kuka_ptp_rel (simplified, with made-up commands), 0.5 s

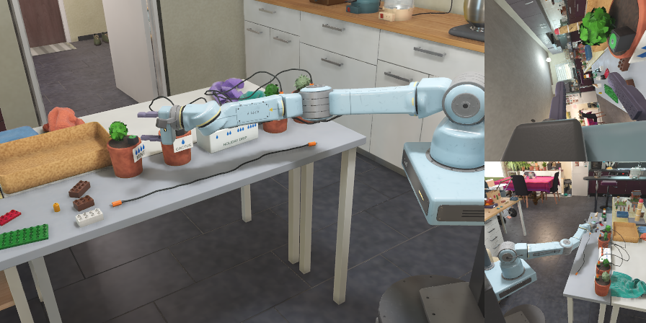R joints 25 100 100 54 0 -38 5, 935 -27 964, 100 -7 0, 0 0 -100, 59. Torso joints 507. Base. Camera 537 1239 1484, 8 -88 -46, -100 -7 -4

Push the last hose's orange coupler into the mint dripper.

PTP_REL {A1 -0.04, A2 0.26, A3 0.45, A4 -0.04, A5 -0.19, A6 0.10, A7 -0.39}
SET_torso({t1 -39.7})
